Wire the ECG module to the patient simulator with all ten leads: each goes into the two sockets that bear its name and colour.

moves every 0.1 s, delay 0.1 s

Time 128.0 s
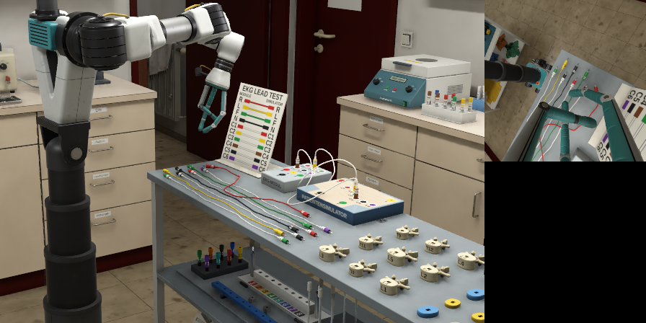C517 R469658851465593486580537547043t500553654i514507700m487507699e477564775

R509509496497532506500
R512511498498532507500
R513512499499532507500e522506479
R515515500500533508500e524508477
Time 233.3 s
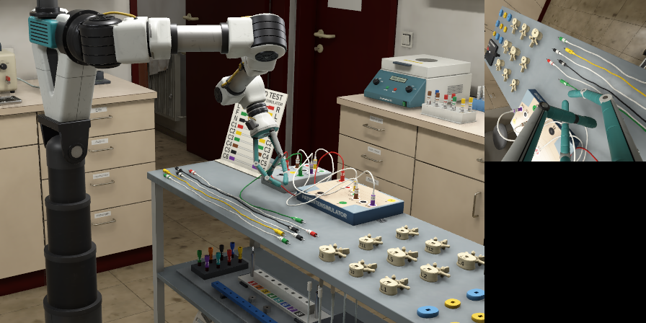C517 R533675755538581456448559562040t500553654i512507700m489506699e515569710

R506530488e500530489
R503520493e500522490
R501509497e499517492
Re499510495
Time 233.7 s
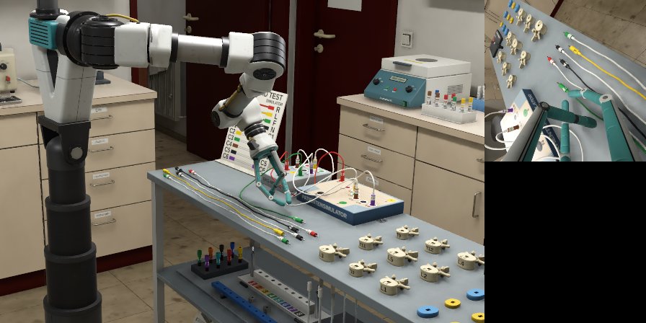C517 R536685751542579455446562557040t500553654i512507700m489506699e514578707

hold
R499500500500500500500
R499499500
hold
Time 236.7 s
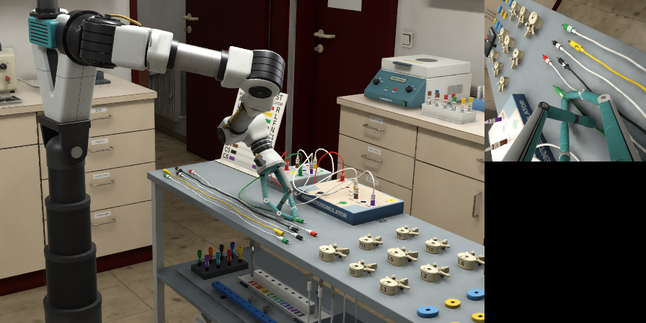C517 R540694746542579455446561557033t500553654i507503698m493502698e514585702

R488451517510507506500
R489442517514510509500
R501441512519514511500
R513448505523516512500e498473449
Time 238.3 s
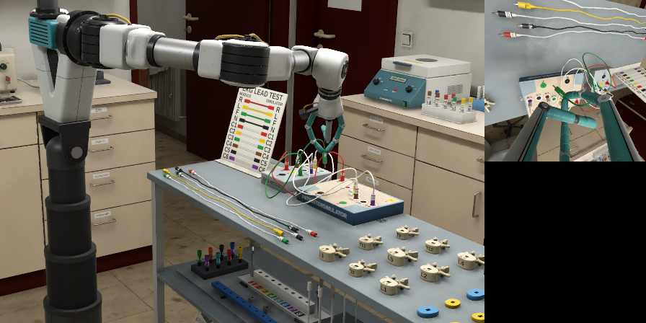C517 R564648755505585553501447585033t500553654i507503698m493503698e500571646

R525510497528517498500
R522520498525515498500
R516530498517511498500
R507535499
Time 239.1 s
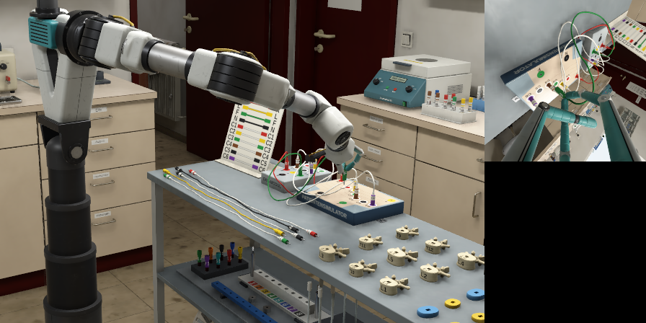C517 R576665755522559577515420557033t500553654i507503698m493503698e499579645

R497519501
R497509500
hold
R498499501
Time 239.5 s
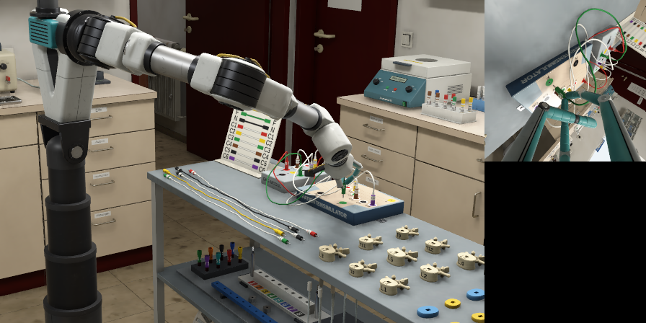C517 R575672755522559577515420557033t500553654i507503698m493503698e499581647

R498498501
hold
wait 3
R497497501
hold
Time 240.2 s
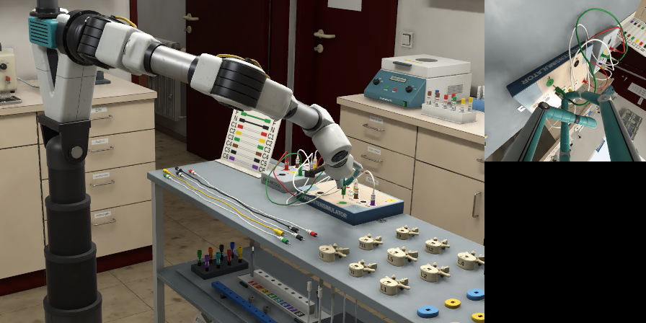C517 R575673755522560577515420558033t500553654i507503698m493503698e499581647

R497497501
hold
hold
R498501501500500499500
R498504500
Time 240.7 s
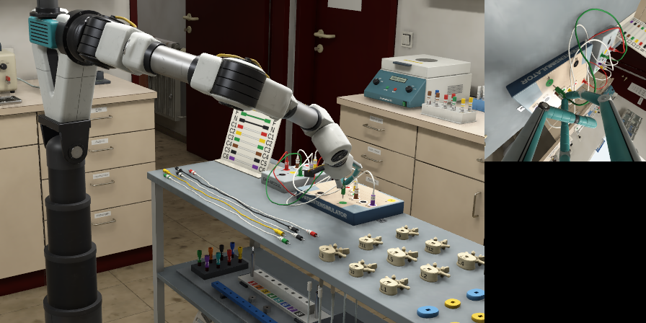C517 R575672755522560577515420558033t500553654i507503698m493503698e499581647

R498506500
R498505500500501499500
R497504501
R497503501
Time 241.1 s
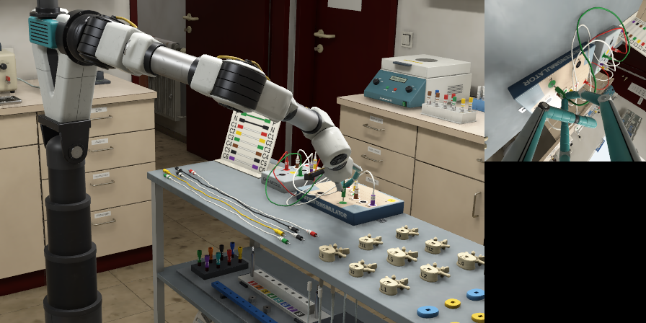C517 R575675755523559577515419557033t500553654i507503698m493503698e499582647

R497503501
R498503501
hold
hold
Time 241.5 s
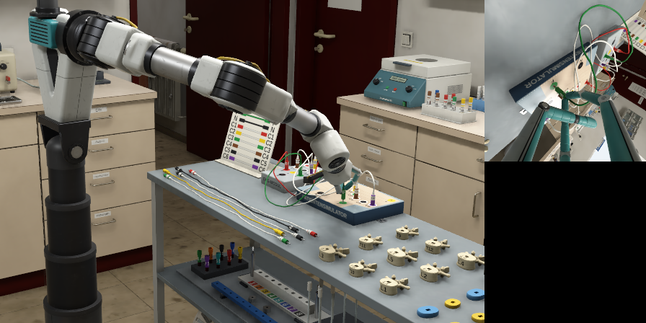C517 R575676755524559577515419557033t500553654i507504698m493504698e499583648

hold
R498502500
R497505499
R497509498
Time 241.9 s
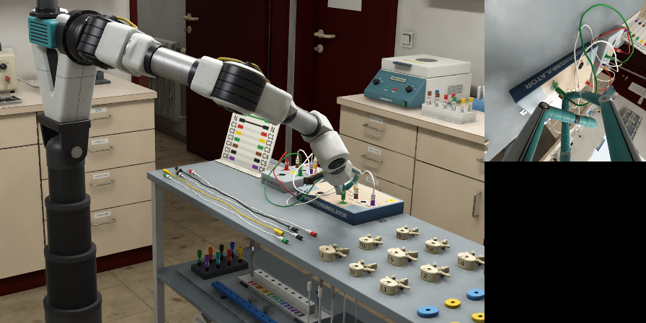C517 R575677755524559577515419557034t500553654i507506698m493505698e499584648

R497511497
R497513497
R496513498
R496514498
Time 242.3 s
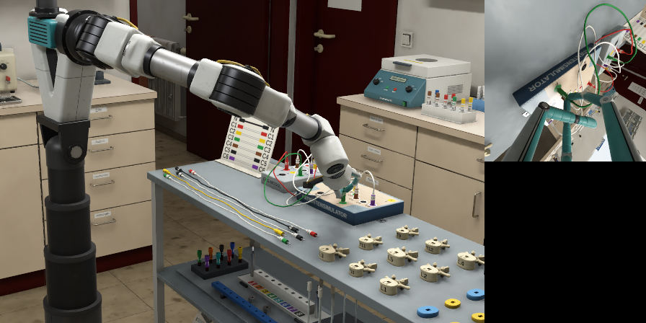C517 R575680754524558578514419557039t500553654i507511698m493510698e499586648

R496515498i491491496m509491496
R497514498i492489496m509489496
R497511499i491492497m509491497
R497509499i493492497m507492497
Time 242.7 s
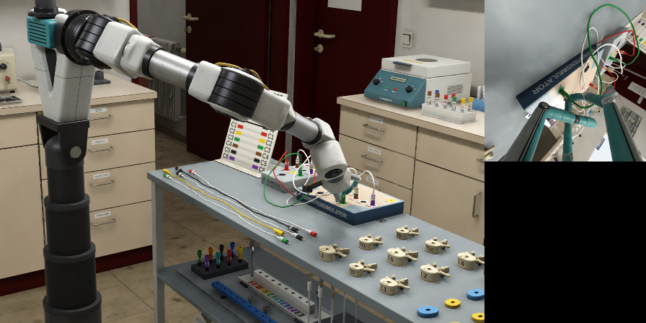C517 R575681753525558578514418556041t500553654i507512698m493512698e499587648

R497508499
R498502501
R498497504
R499491506
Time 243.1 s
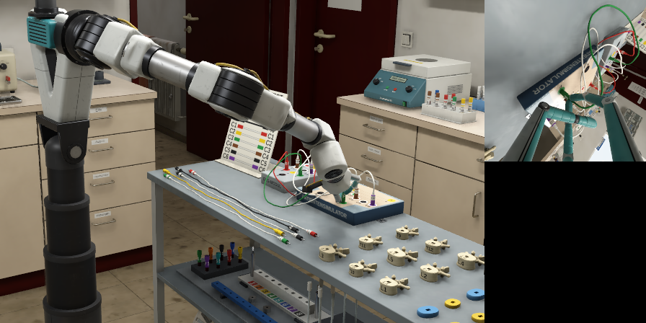C517 R575681753524558578514419557041t500553654i507512698m493511698e499587648

R499488506i493493497m507493497e503492501
R499490505i494498498m508497498e503494502
Rm507500498
Ri495501499m505501499
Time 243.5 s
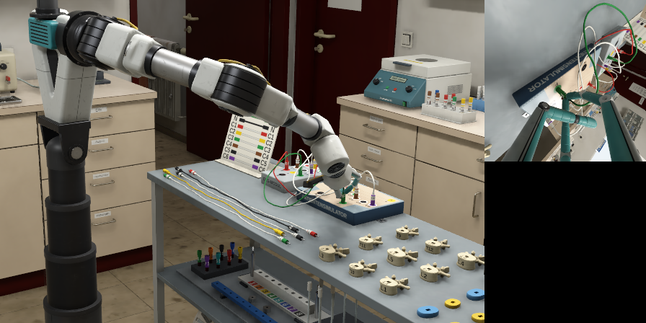C517 R575679755524559577515419557033t500553654i507505697m494504697e500584649

Ri495500499m504501499
Ri496499499m503500499
Ri505503500m493504500
Ri507505500m494505499
Ri506506499m494505498
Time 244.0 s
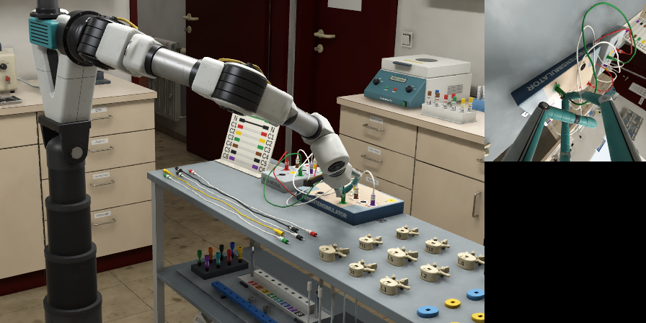C517 R575678755524559577515419557036t500553654i508506697m491505697e500584648

Ri503502501m497502501
Ri500499502m499499503
Ri499497502m502498502
Ri498498502m502498502
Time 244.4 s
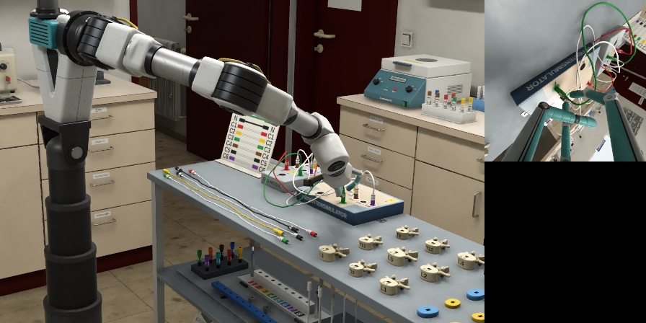C517 R575678755524559577515419557043t500553654i513509698m487508698e500584649

hold
hold
Ri500499500
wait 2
R496483497499501500500
R495468493498503500500
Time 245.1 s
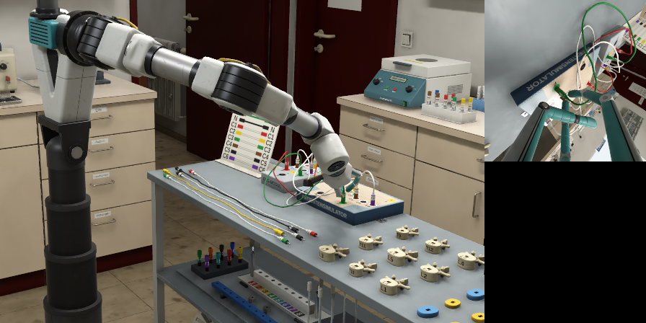C517 R575678755524559577515419557040t500553654i512506700m489507699e500583648

R492453491496505501500
R487447493496507503500
R483452499495509505500
R478467508495512507500
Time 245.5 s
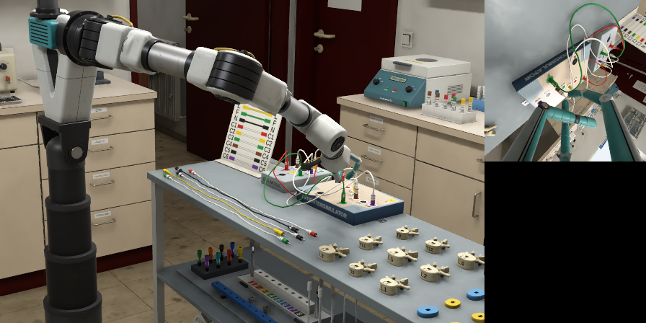C517 R574666752526562574519422560040t500553654i512506700m489507699e496575642

R475482516495513508500
R473489521495514509500
R470492526494516511500
R463494534492521514500
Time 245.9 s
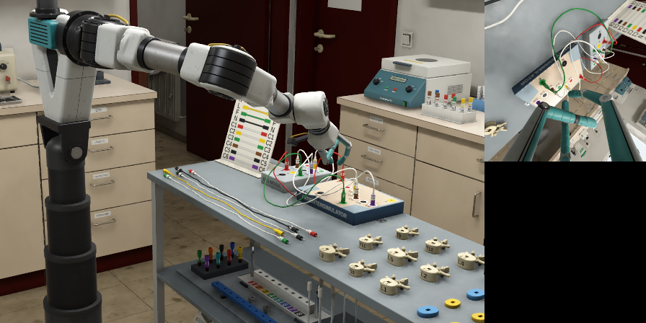C517 R567657755530570565535429561040t500553654i512506700m489507699e494573638

R457495540490525516500
R454495543489527517500
R454495544489527518500
R454496543489527518500
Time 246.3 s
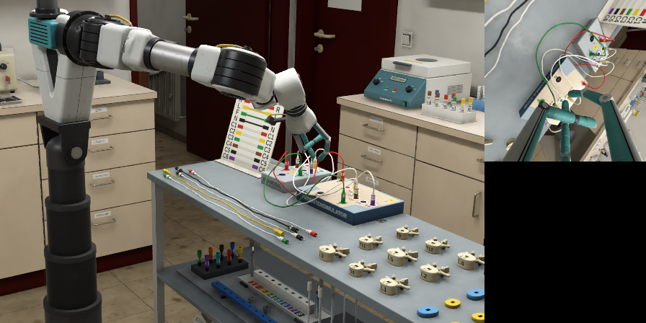C517 R551657768531584545567447552040t500553654i512506700m489507699e504576653

R454497543489527518500e528498566
R454497543489527518500
R455497543488527519500
R455497542488527519500
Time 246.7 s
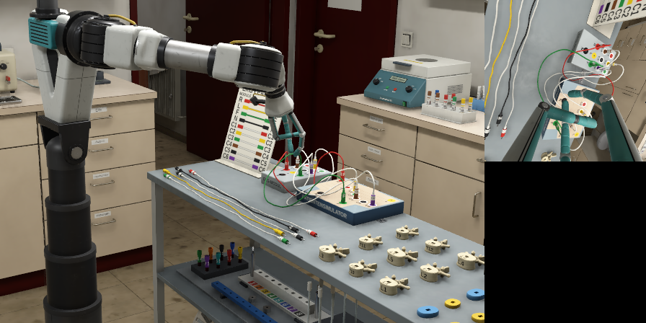C517 R535657782523594524590470531040t500553654i512506700m489507699e513575678

R455498542489527519500e509496571
R455500542490527519500
R455502542493527519500
R454505542497527520500
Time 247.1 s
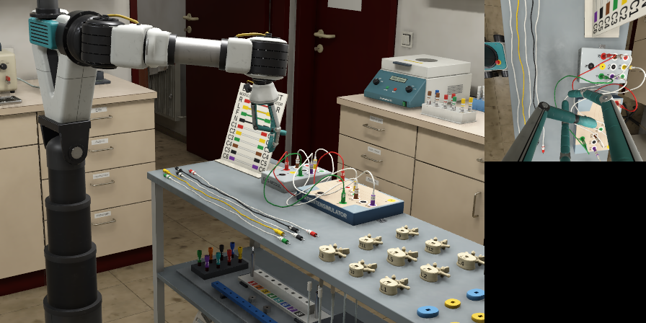C517 R518657796504600507600495501040t500553654i512506700m489507699e515575703

R454510541502527519500
R454514538506527519500e496519518
R455517537509528518500
R455518536511528518500
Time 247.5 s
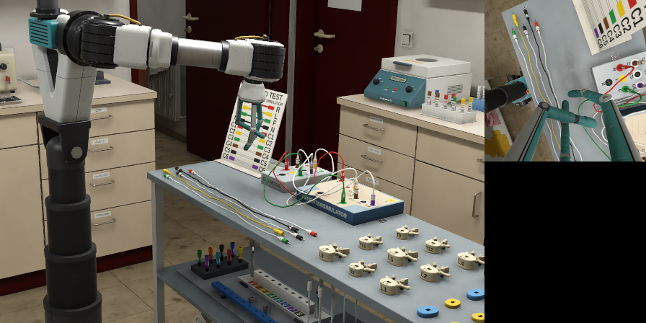C517 R501661811483598510593519469040t500553654i512506700m489507699e513581712

R454519536511528517500
R453519536512527517500
R453520537512527517500e492535495
R453522537512528517500e490538495
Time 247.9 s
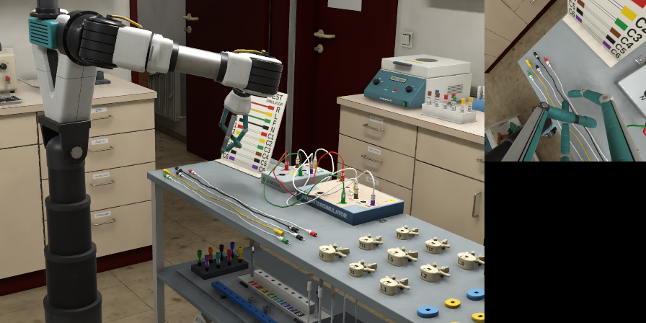C517 R484668825470590531571542444040t500553654i512506700m489507699e511593712

R457526534511525515500e487540498
R464533529508518511500e485540502
R474535522506511507500e485534506
R483533516
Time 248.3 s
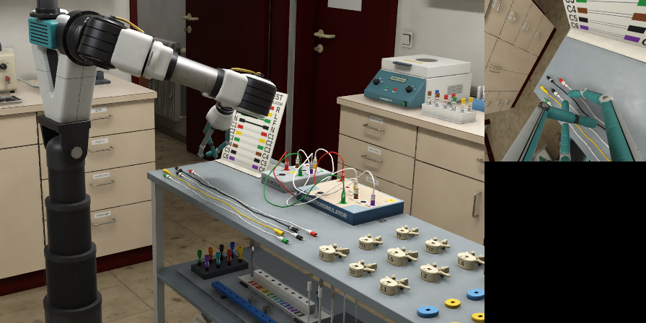C517 R471676837467581548548558434040t500553654i512506700m489507699e508603712

R491524510
R495514505
R498506502
hold
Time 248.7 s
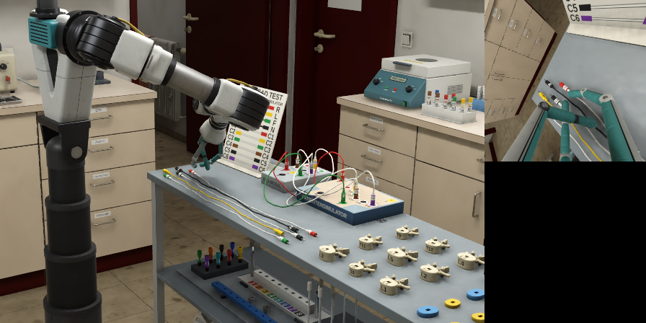C517 R467686842467579552543562434040t500553654i512506700m489507699e504610715

hold
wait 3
R499500500
R500501500
hold
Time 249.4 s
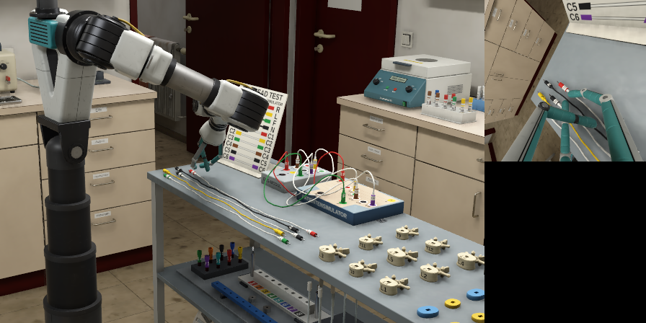C517 R467686842467579552543562434040t500553654i512506700m489507699e504611715

hold
hold
R497502503
R495506507
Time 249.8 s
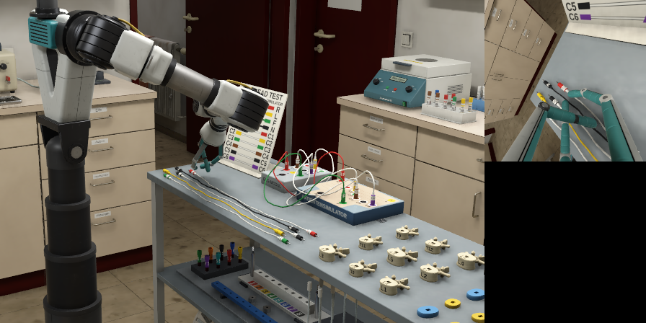C517 R467686842467579552543562434040t500553654i512506700m489507699e504611715

R493511511500501500500
R493513512
R493513510
R494511507
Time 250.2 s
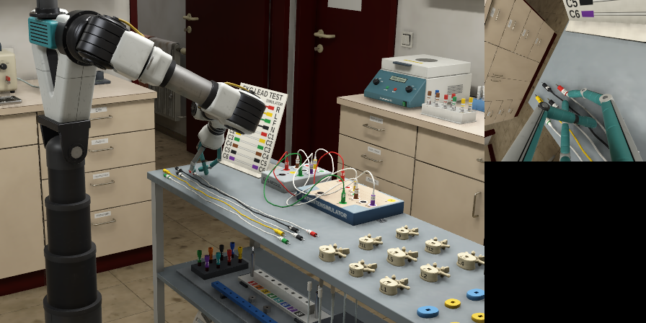C517 R465691846467579552542562434040t500553654i512506700m489507699e501614719

R496509505
R497508504
R497505503
hold
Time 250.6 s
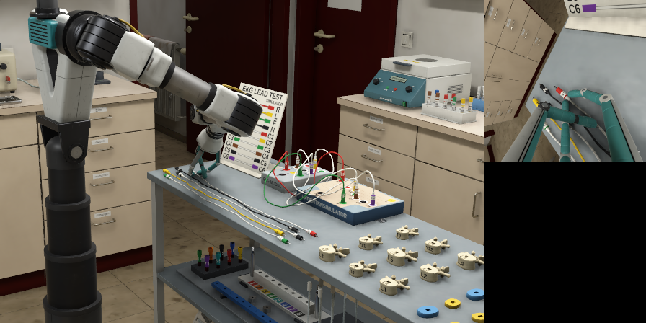C517 R464694847467579552542562434040t500553654i511506699m489506699e500615721

Ri500502501
Ri501503501m499503501
Ri501504501m498504502
Ri487495496m512495496
R499501500499500500500i484493494m515493494
R499501500i488494495m513494495
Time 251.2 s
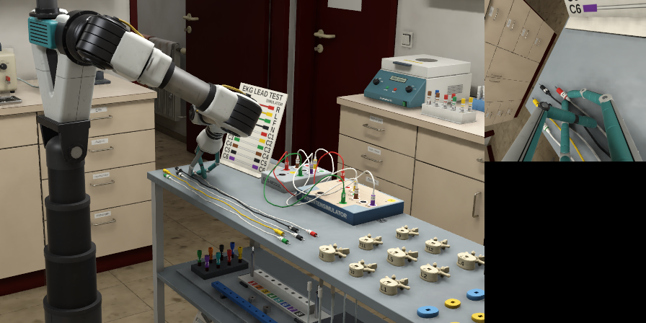C517 R464694847467579552542562434034t500553654i507504698m492504698e499616721

Ri491498496m511499496
Ri492500497m509501497
hold
hold
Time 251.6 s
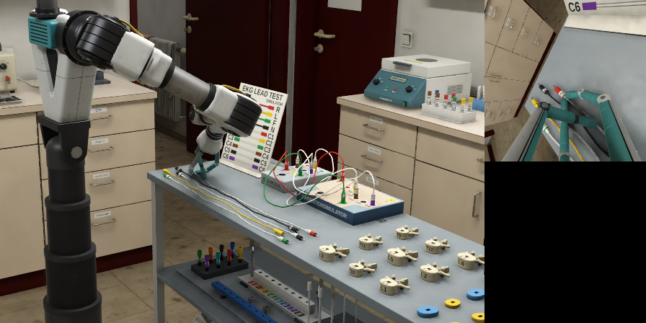C517 R464695847467579552542561433033t500553654i507502698m493502698e499616721

hold
hold
hold
R502485493498496498500
R505471486496491496500e516471499
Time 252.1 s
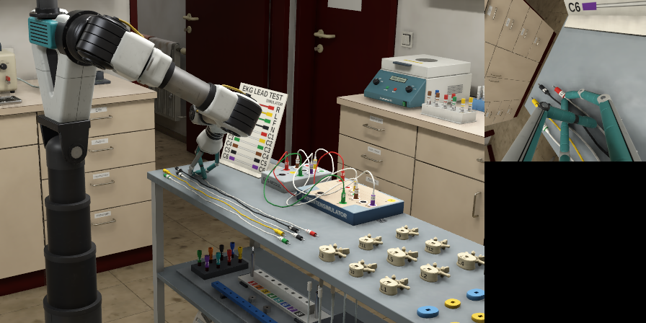C517 R464694847467579552542561433033t500553654i507502698m493503698e500615721

R511453480493485492500e521457502
R514447478491480490500e520450507
R520449483491476486500e515451514
R523457490492473483500e509455522
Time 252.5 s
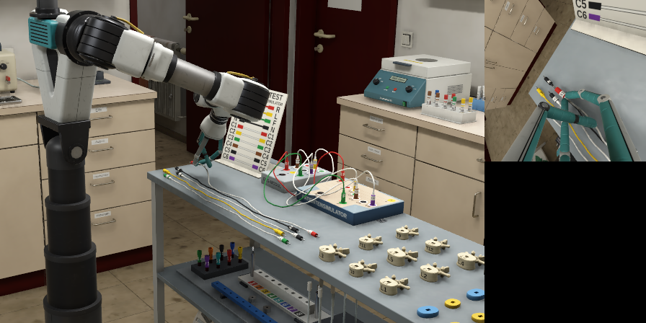C517 R469680840467586539560551438033t500553654i507502698m493503698e507599722

R525465497493472481500e504460526
R527469500494472480500e501464526
R527472501495472479500e499466525
R527473500495472479500
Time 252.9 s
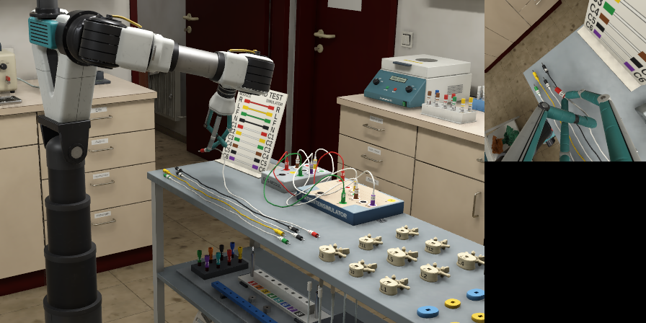C517 R479668837477595523587530460033t500553654i507502698m493503698e508586731

R526473500495472479500
R526473501495473479500
R526473500495473479500
R527474500495473479500
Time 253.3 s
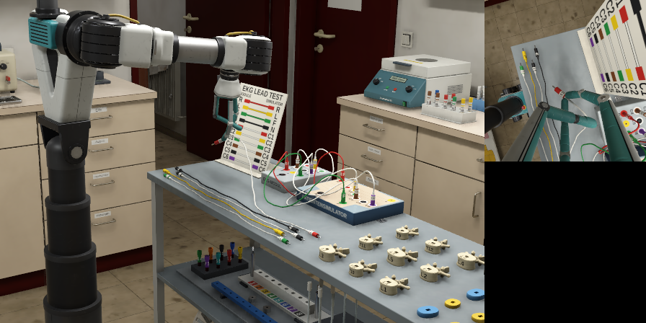C517 R490659836496599513600505492033t500553654i507502698m493503698e507576737

R529476499497472480500
R532478500499472480500e502479498
R536482501502472480500e506483488
R540486502506472481500e510489478
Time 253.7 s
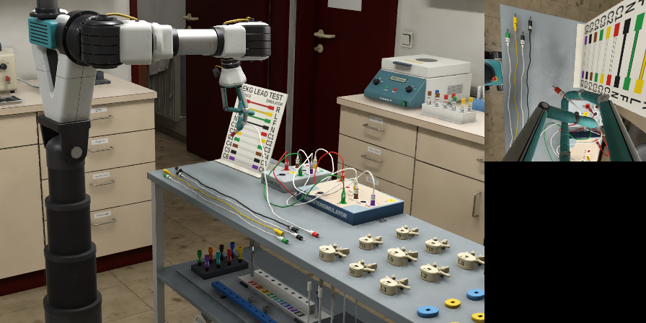C517 R503651837517598512595481526033t500553654i507502698m493503698e507568737

R544492502509472483500
R548495503512472484500
R550499503514472486500
R551501504515472486500
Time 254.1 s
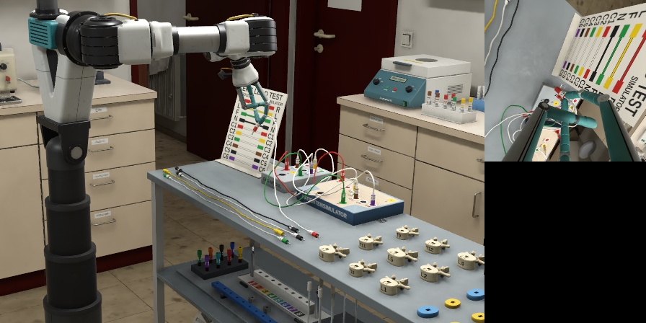C517 R520648839529590531575458552033t500553654i507503698m493503698e512569724

R553500505516472487500e509515455
R553501505516472487500e506516458
R554501505516472487500e504513466
R552504505516472487500e502511475
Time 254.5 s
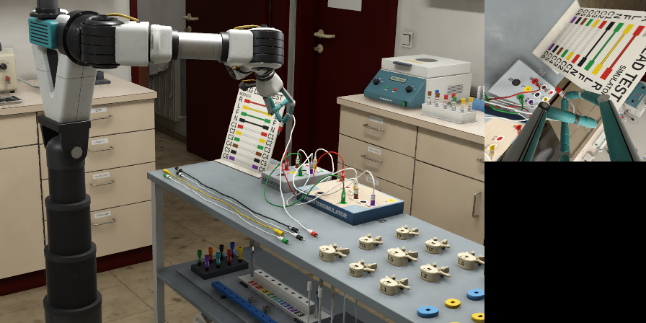C517 R539648842527578557546438563033t500553654i507503698m493503698e514574710

R549510506515475488500e501507491
R541518505513479490500
R527526504509486492500
R513532502
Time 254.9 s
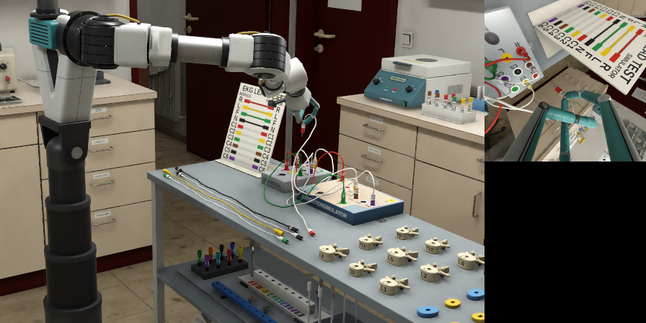C517 R555652845516564575518423561033t500553654i507503698m493503698e514575709

R502537501
R498539500
R498535500
R497530500
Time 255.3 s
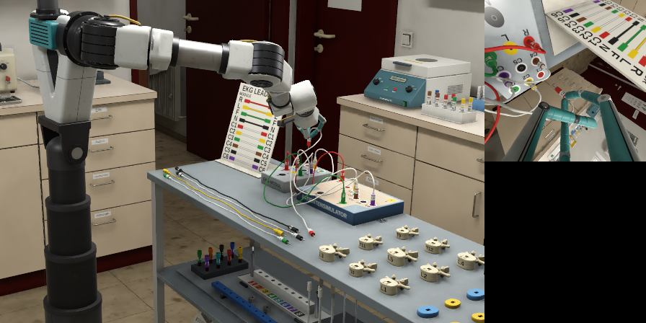C517 R558663846515562577514421560033t500553654i507503698m493503698e513582712

R497519500
R497510500
hold
hold
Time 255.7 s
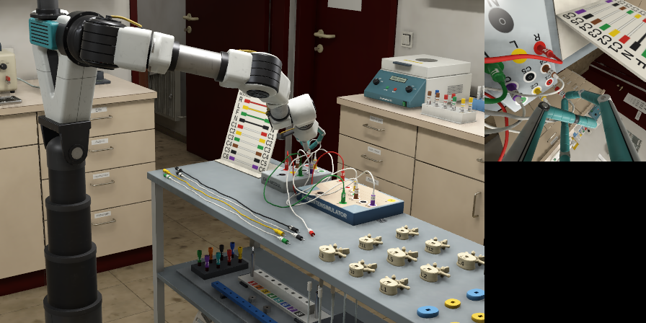C517 R558672846516561577514421560033t500553654i507503698m493503698e512589713

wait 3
R497499499
R496499499
hold
hold
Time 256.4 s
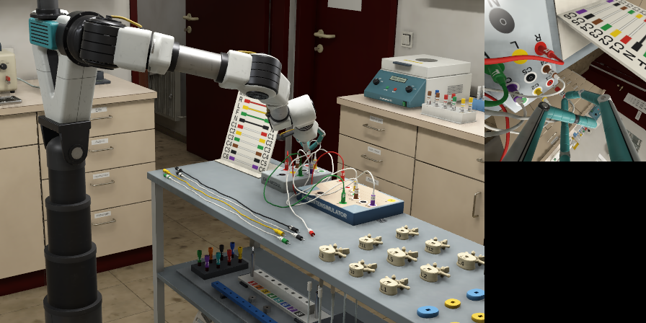C517 R558672846516561577514421560033t500553654i507503698m493503698e512589713

hold
R495502500501500498500
R494505499502500496500
R495508498
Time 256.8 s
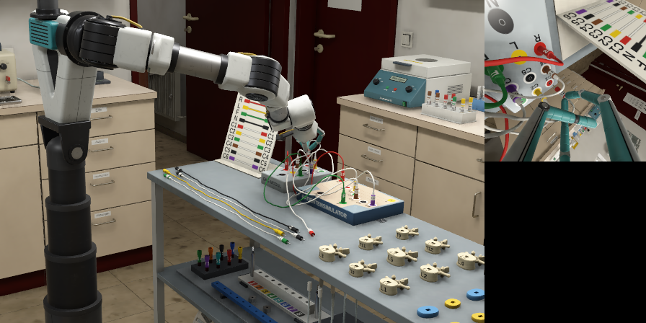C517 R557673846517561578512420559033t500553654i507503698m493503698e511593711

R497505498502500498500
R498504500
R497505500
R498504500
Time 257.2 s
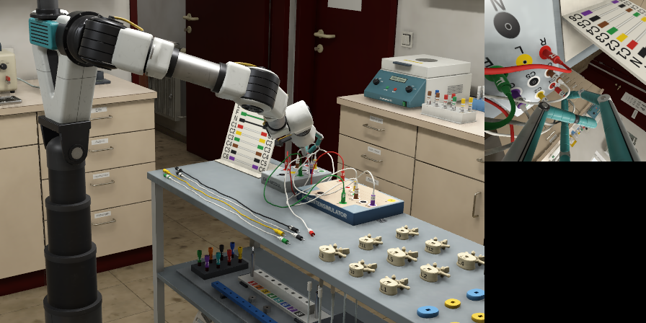C517 R557675845518559579511419558033t500553654i507503698m493503698e510597710

R498503500
hold
hold
R497501500
